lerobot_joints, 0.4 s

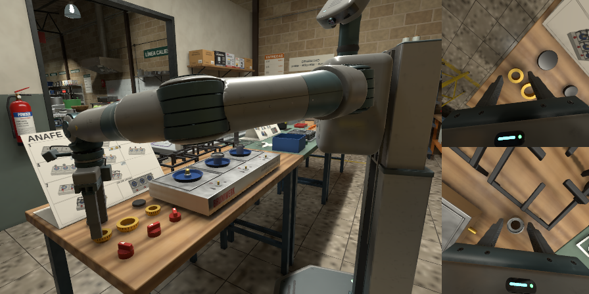R joints 78 63 -85 108 -97 86 28, 553 -394 39, 0 0 -100, 29 -96 0, 68. L joints 86 57 -94 75 90 -82 -126, 663 506 43, 0 0 -100, 59 -81 0, 70. Torso joints 655. Base. Camera 166 920 375, 34 -91 -23, -94 -34 -3
{"right_j1.pos": 77.9, "right_j2.pos": 63.2, "right_j3.pos": -85.0, "right_j4.pos": 107.9, "right_j5.pos": -97.2, "right_j6.pos": 86.0, "right_j7.pos": 27.6, "right_grip.pos": 53, "left_j1.pos": 85.8, "left_j2.pos": 56.7, "left_j3.pos": -93.6, "left_j4.pos": 75.0, "left_j5.pos": 89.5, "left_j6.pos": -82.2, "left_j7.pos": -125.6, "left_grip.pos": 55, "t1.pos": 654.8, "forward.pos": 0.0, "left.pos": 0.0, "turn_left.pos": 0.0}

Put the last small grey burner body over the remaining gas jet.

{"right_j1.pos": 78.0, "right_j2.pos": 63.2, "right_j3.pos": -84.9, "right_j4.pos": 108.0, "right_j5.pos": -97.0, "right_j6.pos": 86.2, "right_j7.pos": 27.6, "right_grip.pos": 27, "left_j1.pos": 85.8, "left_j2.pos": 56.7, "left_j3.pos": -93.6, "left_j4.pos": 75.0, "left_j5.pos": 89.5, "left_j6.pos": -82.2, "left_j7.pos": -125.5, "left_grip.pos": 55, "t1.pos": 654.8, "forward.pos": -0.1, "left.pos": 0.1, "turn_left.pos": 0.0}
